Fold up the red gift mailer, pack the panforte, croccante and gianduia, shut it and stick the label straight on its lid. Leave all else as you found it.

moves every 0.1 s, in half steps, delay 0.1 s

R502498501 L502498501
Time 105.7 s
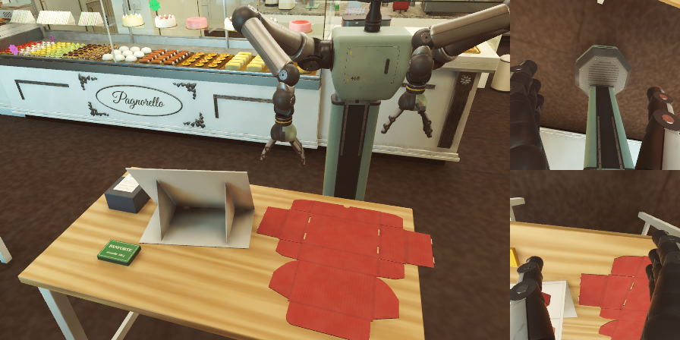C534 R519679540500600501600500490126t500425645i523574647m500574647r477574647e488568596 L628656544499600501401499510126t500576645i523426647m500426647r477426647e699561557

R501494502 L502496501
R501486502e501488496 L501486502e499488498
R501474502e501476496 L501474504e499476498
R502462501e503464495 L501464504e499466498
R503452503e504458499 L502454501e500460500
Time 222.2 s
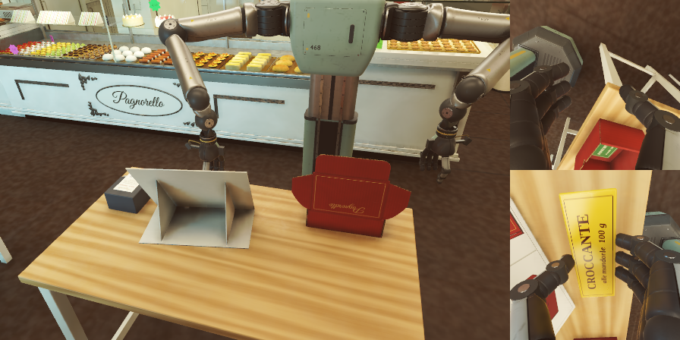C534 R453691535500600499528501596047t500466644i523531647m500531646r477531646e423575587 L648682514500600500506500400059t500540645i523462646m500462647r477463647e705573544

R606488462e529506403
R610494463e539504394
R610496463
R609496466500498500500
R607496466
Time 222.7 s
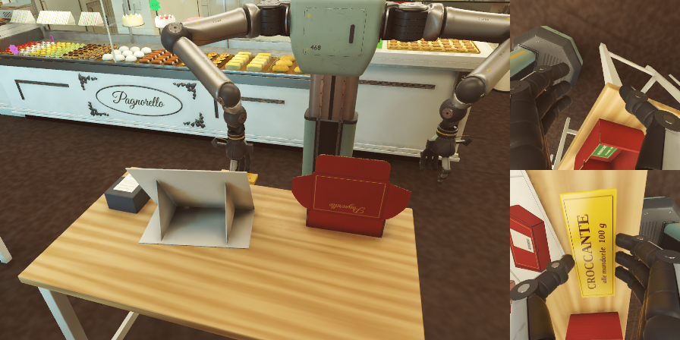C534 R480686525500600500528500596047t500466644i523531647m500531646r477531646e431575564 L648682513500600500506500400059t500540645i523462646m500462647r477463647e705573544

R609494466
R606496464
R604496465e579510418
R608494464499498498500e586506422
R606494464
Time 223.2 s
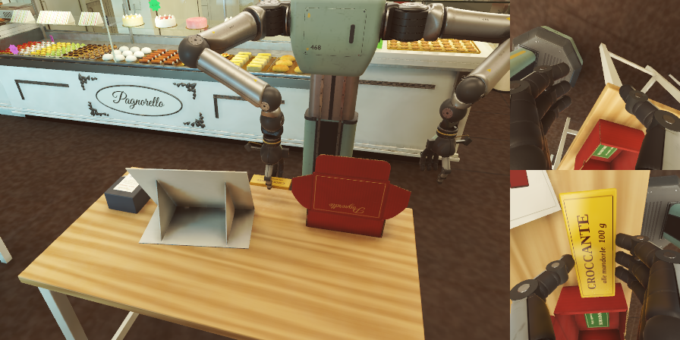C534 R510685515500600501528500596047t500466644i523531647m500531646r477531646e450580539 L648682514500600500506500400059t500540645i523462646m500462647r477463647e705573544

R607496466
R603496467
R604494465
R606494464
R603496465
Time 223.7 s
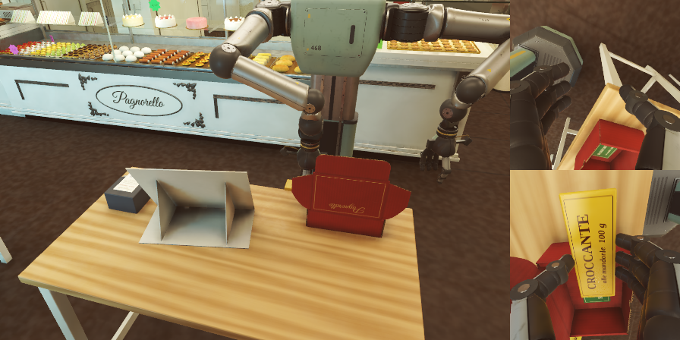C534 R540684505500600501527499596047t500466644i523531647m500531646r477531646e476583523 L648682514500600500506500400059t500540645i523462646m500462647r477463647e705573544

R605496467e609502474
R607494466498498499500e613496479
R597494469
R559496482
R517496495
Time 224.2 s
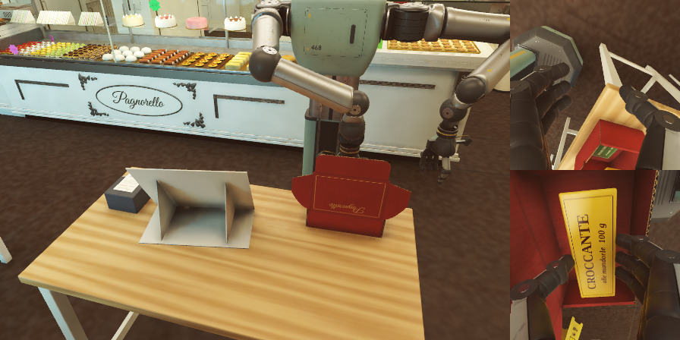C534 R568684495500600500526500597047t500466644i523531647m500531646r477531646e505584517 L648682514500600500506500400059t500540645i523462646m500462647r477463647e705573544

hold
hold
hold
hold
R501534502
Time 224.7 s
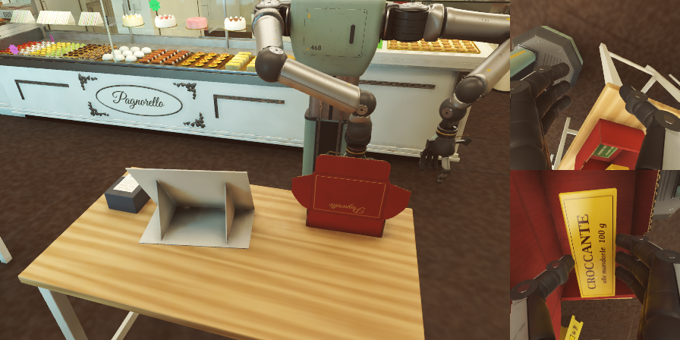C534 R571684494500600500526500597047t500466644i523531647m500531646r477531646e507584517 L648682514500600500506500400059t500540645i523462646m500462647r477463647e705573544

R497570503
R495570504
R497554503
R499540502
R499530502
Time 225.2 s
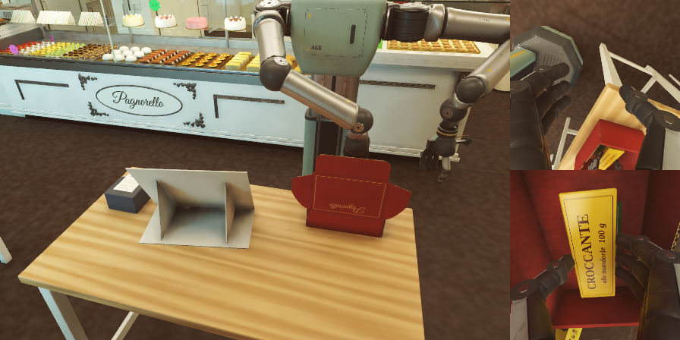C534 R571698494500600500526500597047t500466644i523531647m500531646r477531646e510592519 L648682514500600500506500400059t500540645i523462646m500462647r477463647e705573544

R499514502
hold
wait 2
R499502502t500508499i500496500m500496500r500496500
Rt500499500i500499500m500499500r500499500
Ri500501500m500501500r500501500
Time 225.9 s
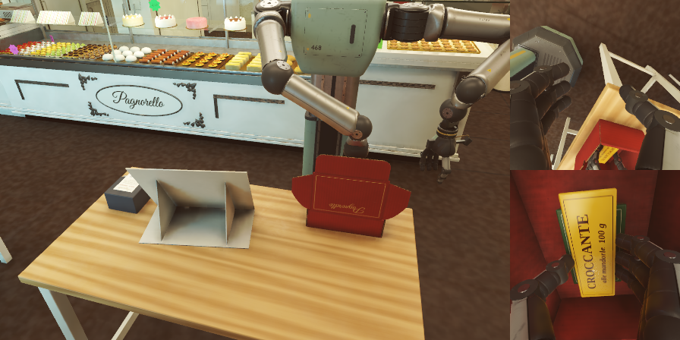C534 R571702494500600500526500597047t500466644i523531646m500531646r477531646e511595519 L648682514500600500506500400059t500540645i523462646m500462647r477463647e705573544

hold
Rt500500499i500502500m500502500r500502500
Rt500499500i500502500m500502500
Rt500496500i500506500m500507500r500506500
Rt500492500i500511500m500511500r500510500
Rt500494500i500512500m500511500r500511500
Rt500497500i500511500m500510500r500510500
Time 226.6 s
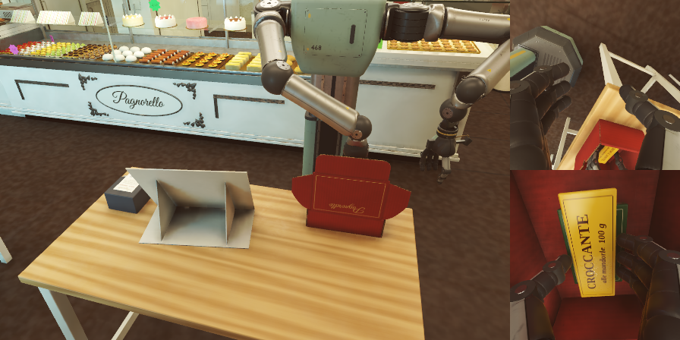C534 R571702493500600500526500597057t500461644i523535646m500536646r477536646e511595519 L648682514500600500506500400059t500540645i523462646m500462647r477463647e705573544

Rt500499501i500506501m500504501r500505501
Ri500499501m500499501r500499501
Ri500496500m500496500r500496500
Ri500496500
hold
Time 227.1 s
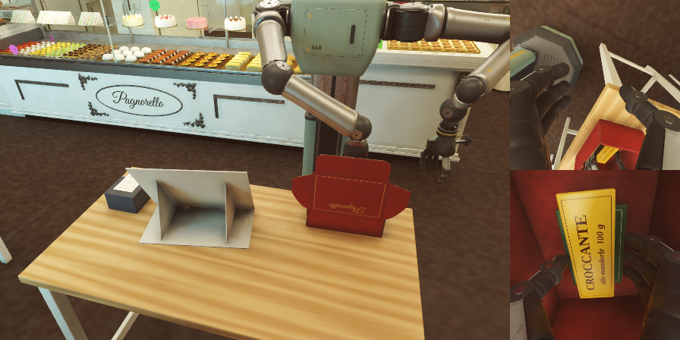C534 R571702494500600500526500597067t500457645i523543647m500542647r477543647e511595519 L648682514500600500506500400059t500540645i523462646m500462647r477463647e705573544

R499498502501500502500
hold
hold
R499444502t500496500i500504500m500504500r500504500
R491394505
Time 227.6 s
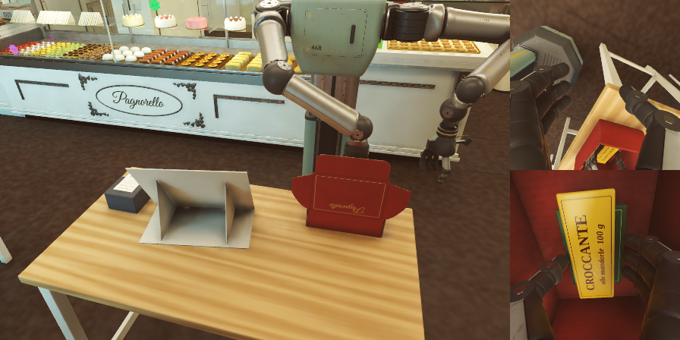C534 R571702494499600500526500597065t500457645i523541647m500541646r477541646e512595519 L648682514500600500506500400059t500540645i523462646m500462647r477463647e705573544

R459402516
R421436530500502500500e414446497
R394466538e400448505
R381486543502502499500e391466518
R376496547502502499500e386480529
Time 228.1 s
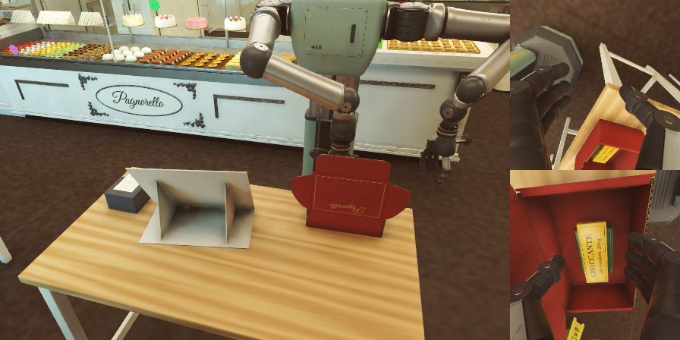C534 R556682499499600499527501596072t500454645i523545647m500544646r477544646e493580518 L648682514500600500506500400059t500540645i523462646m500462647r477463647e705573543

R377496544e388484539
R377496544500502500500
R380496546
R379498544502502499500
R379496544502504499500
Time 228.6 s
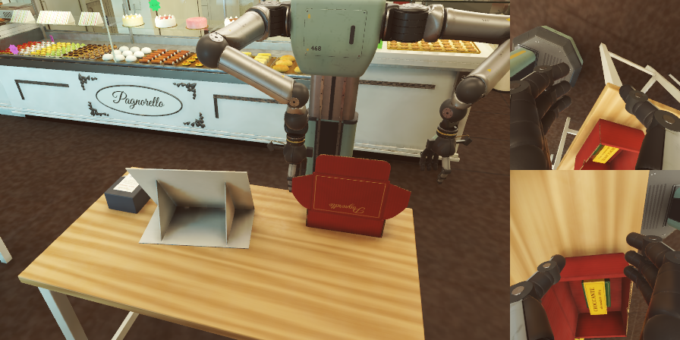C534 R523682511500600499528501596073t500454645i523545647m500544646r477544646e461575530 L648682514500600500506500400059t500540645i523462646m500462647r477463647e705574544

R379496544
R379498544501502502500
R379498544501502502500
R380496546
R378496546500502500500
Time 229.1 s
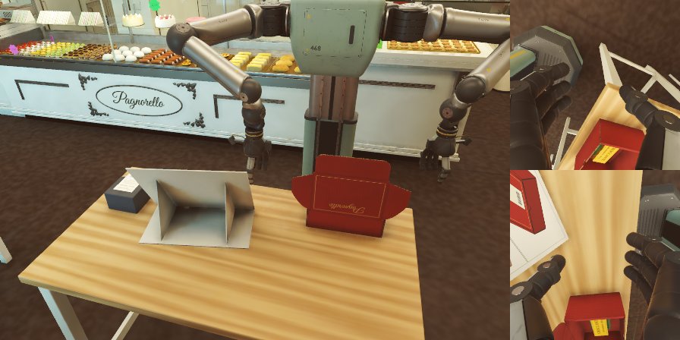C534 R490681522500600500531500595073t500454645i523545647m500544646r477544646e435573556 L648682514500600500506500400059t500540645i523462646m500462647r477463647e705574544

R379496544
R377498544501502502500
R378498546501504502500e476492602
R380496546e485494595
R377496544e490496590
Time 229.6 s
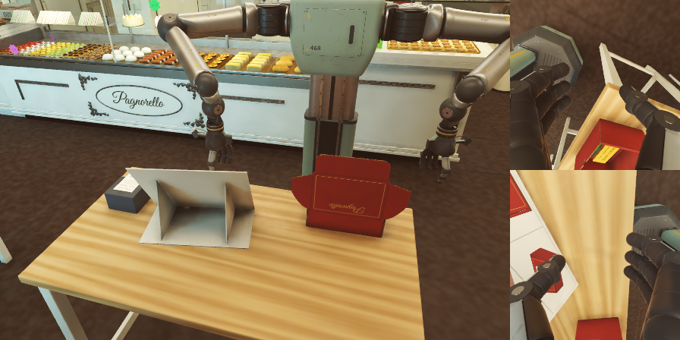C534 R456680534500600500533500595073t500454645i523545647m500544646r477544646e423571588 L648682514500600500506500400059t500540645i523462646m500462647r477463647e705573544

R378498546500502500500
R379496544
R381496543501502502500
R381496543
R379496544501504502500
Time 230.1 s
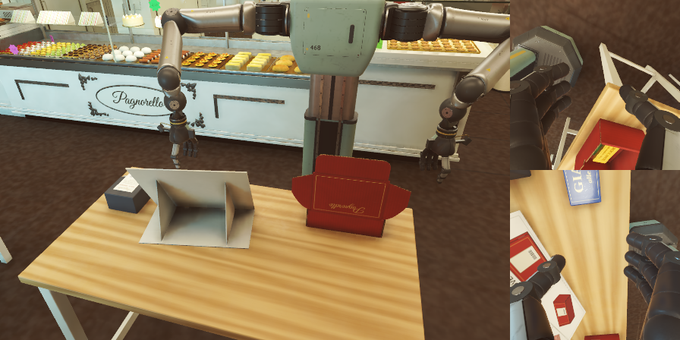C534 R423680545500600500534500594073t500454645i523545647m500544646r477544646e422571609 L648682514500600500506500400059t500540645i523462646m500462647r477463647e705573544

R391496541
R433496527
R480498510
hold
hold
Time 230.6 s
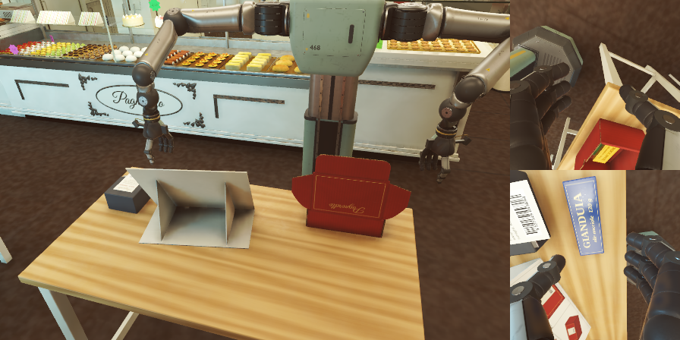C534 R400679553500600500536500593073t500454645i523545647m500544646r477544646e422572614 L648682514500600500506500400059t500540645i523462646m500462647r477463647e705573544

hold
hold
R502498501
hold
hold
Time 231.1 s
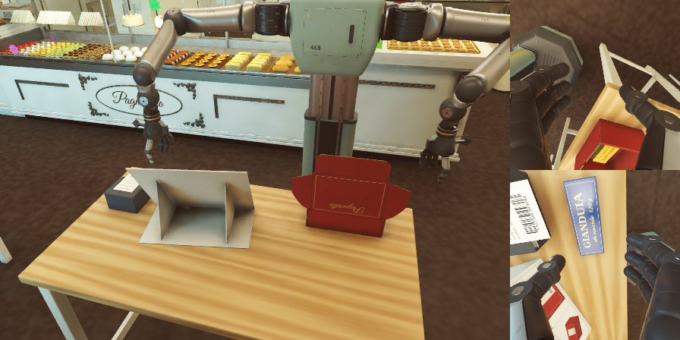C534 R401679553500600500536500593073t500454645i523545647m500544646r477544646e422572614 L648682514500600500506500400059t500540645i523462646m500462647r477463647e705573544

R508530483502494499500
R512564470502488499500
R508580477500490500500
R502578493
R501566504
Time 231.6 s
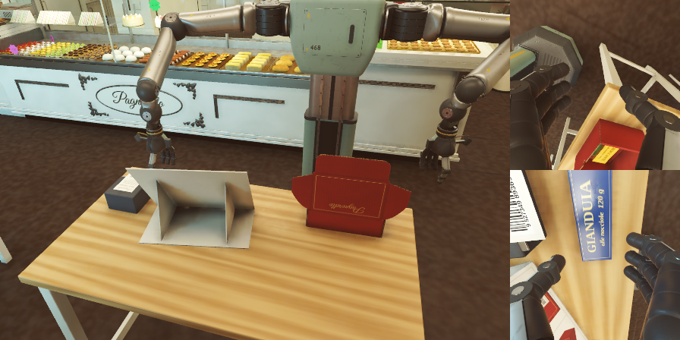C534 R402696548500600501530499595073t500454645i523545647m500544646r477544646e422575602 L648682514500600500506500400059t500540645i523462646m500462647r477463647e705573544

R501552504
R501548504
R502544501
R502526501
hold
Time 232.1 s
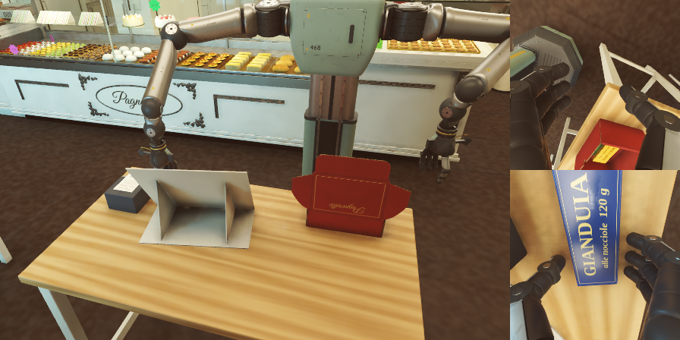C534 R402707549500600501530499595073t500454645i523545647m500545646r477545646e423580596 L648682514500600500506500400059t500540645i523462646m500462647r477463647e705573544

R501504502
hold
Rt500501499i500498500m500498500r500498500
Rt500505499i500495500m500494500r500494500
Rt500508500i500491500m500491500r500491500
Rt500511500i500488500m500488500r500488500
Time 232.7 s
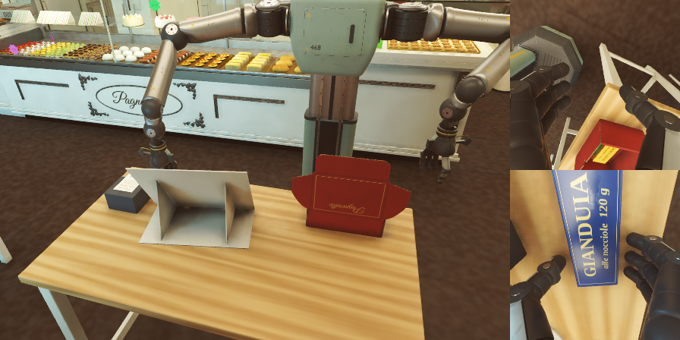C534 R402707549500600501530499595067t500456644i523542646m500542646r477542646e423580595 L648682514500600500506500400059t500540645i523462646m500462647r477463647e705573544

Rt500512500i500488500m500488500r500488500
Rt500505500i500499500m500498500r500498500
Rt500509499i500498500m500498500r500498500
Rt500514497i500495499m500495499r500496499
Rt500515497i500494499m500493499r500494499
Rt500516497i500490499m500489499r500490499
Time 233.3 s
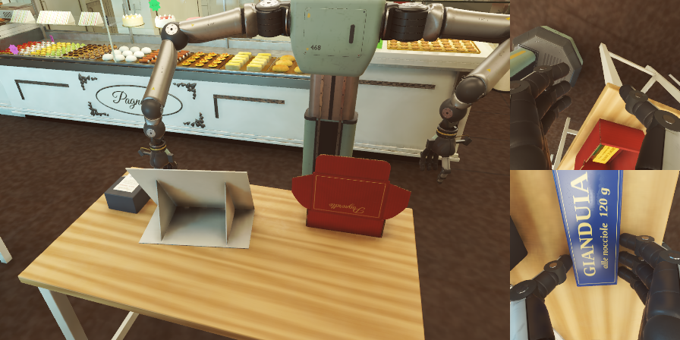C534 R402707549500600501530499595053t500464644i523536646m500535646r477535646e423580595 L648682514500600500506500400059t500540645i523462646m500462647r477463647e705573544

hold
Rt500516497i500490499
hold
R501498502
R501472504
R504438505
R513406509
R530396512
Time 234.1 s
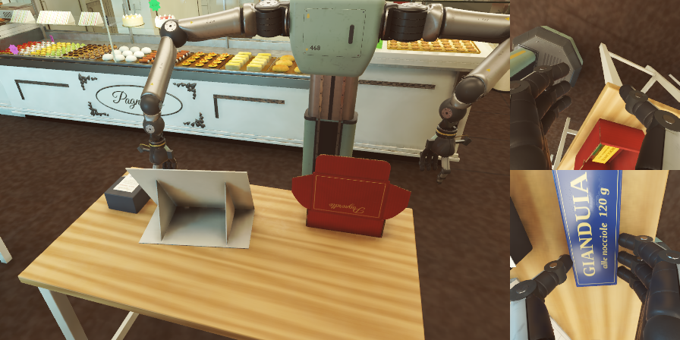C534 R402701549500600500530500595053t500464644i523535646m500534646r477534646e422577600 L648682514500600500506500400059t500540645i523462646m500462647r477463647e705573544

R562422498
R592458479
R608482464502498499500
R614494460
R614498462
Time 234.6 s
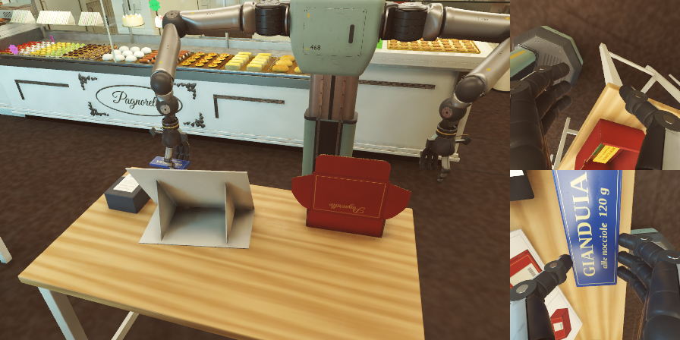C534 R421685546500600500530500596052t500464644i523534646m500534646r477534646e422573608 L648682514500600500506500400059t500540645i523462646m500462647r477463647e705573544

R613498465
R615498464
R611498465499498498500e508506423
R610496461e513504413
R612496461e521510405
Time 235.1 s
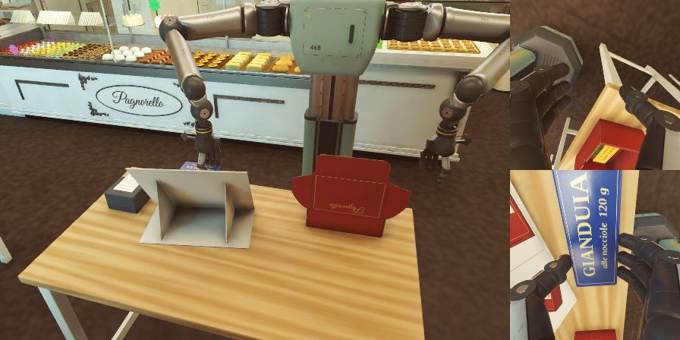C534 R452685536500600501529499596052t500464644i523534646m500534646r477534646e423575591 L648682514500600500506500400059t500540645i523462646m500462647r477463647e705573544

R612498463e529514401
R613498465e536514399
R615498464e544514397
R611498465498498501500e555514398
R610496463e564512399
